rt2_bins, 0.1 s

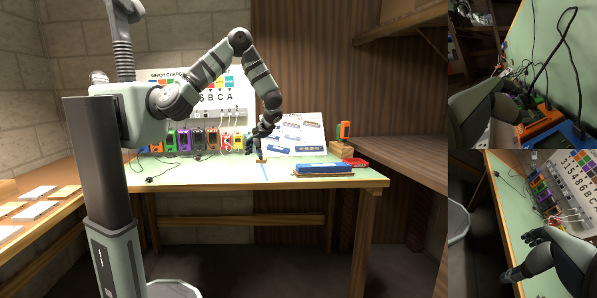R 331 -378 176, 0 0 -100, 43 90 0, 76, tips 13 -5 104, 18 83 105, 3 84 105, -10 84 102. L 404 470 164, 68 12 -72, -17 99 1, 21, tips 12 -20 105, 21 -53 106, 6 -54 105, -9 -36 48. Base. Camera -496 -771 447, 81 53 -25, 54 -84 -5

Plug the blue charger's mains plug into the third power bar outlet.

0 128 128 128 128 128 128 14 128 128 128 128 128 128 128 128 128 128 128 128 139 118 138 128 128 132 238 128 127 128 128 129 128 128 128 128 128 128 128 128 128 128
